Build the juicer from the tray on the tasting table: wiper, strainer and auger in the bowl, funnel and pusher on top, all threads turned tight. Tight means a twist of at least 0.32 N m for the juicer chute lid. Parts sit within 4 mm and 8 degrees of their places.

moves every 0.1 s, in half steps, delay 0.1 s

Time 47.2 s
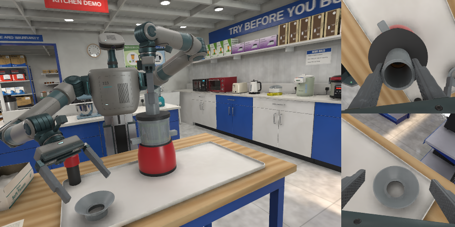C511 R435575377568564465454500411128e322549452 L476525445500600500511500401055e530468511

L500502503500600500500
L500502503500618500500
L500502503500628500500
L500502503500632500500
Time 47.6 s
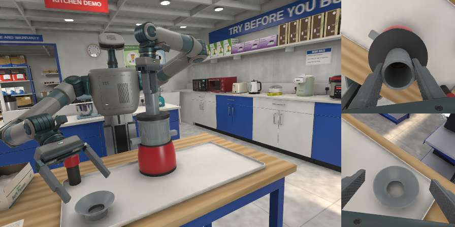C511 R434575377568564465454500411128e322549452 L476525445500600500458500409055e531471510

L500502503498634499500
L500502503498634499500
L500502503498634499500e497518490
L500502503498634499500
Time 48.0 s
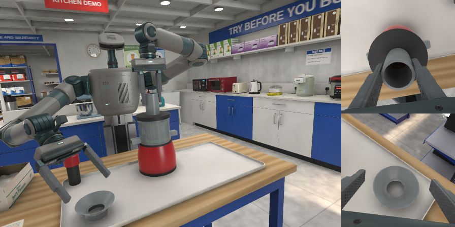C511 R435575377568564465454500411128e322549452 L476526445500600500406500466055e531475508

L500502503498634499500
L500502503498634499500
L500502503498634499500
L500502503498634499500
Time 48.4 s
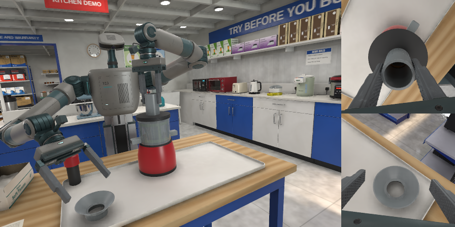C511 R435575377568564465454500411128e322549452 L476526445500600500406500535055e531478507

L500502503498634499500e498500499
L500502503498634499500e500492503
L500502503498634499500e499492502
L500502503500632500500e499490502
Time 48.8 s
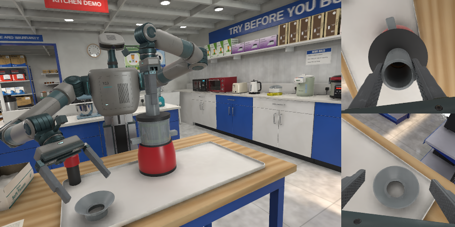C511 R435575377568564465454500411128e322549452 L476526445500600500470500595055e531479507

L500502503500628500500
L500502503500622500500e499484504
L500502503500614500500e498488503
L500502503500604500500
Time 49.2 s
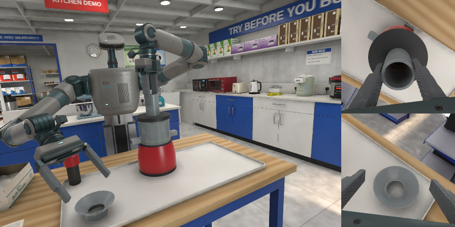C511 R435575377568564465454500411128e322549452 L476526445500600500545500589055e531478508

L500502503500594500500
L500502503500582500500
L500502503500572500500
L500502503500560500500e500506497
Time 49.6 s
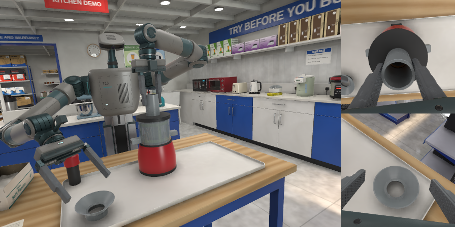C511 R435575377568564465454500411128e322549452 L476527445500600500587500549055e531477508

L499502502500554500500e498498499
L499502502500546500500e498484503
L499502502500540500500
L499502502500530500500
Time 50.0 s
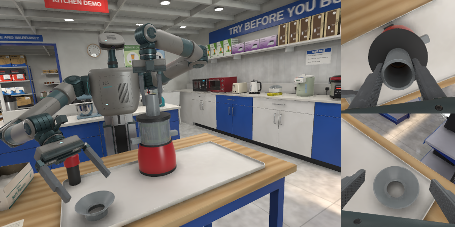C511 R435575377568564465454500411128e322549452 L477527446500600500598500519055e532477508

L499500502500520500500
L499500502500514500500
L500498503500500500500
hold
hold
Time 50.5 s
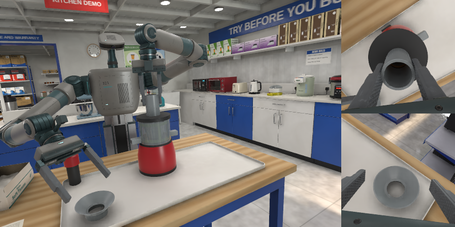C511 R435575377568564465454500411128e322549452 L477527446500600500600500508055e531476508

hold
hold
R507518498 L499498502500500500523
R513540492
R520562490
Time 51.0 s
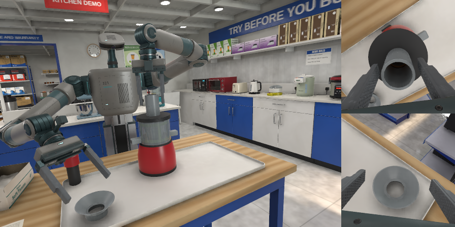C511 R435577377568564465454500411128e322549452 L477527445500600500600500508078e532476508

R523566489 L500496503
R520554493 L500476503
R514536495 L500452503
R506516499 L500430503497494500500e486446509
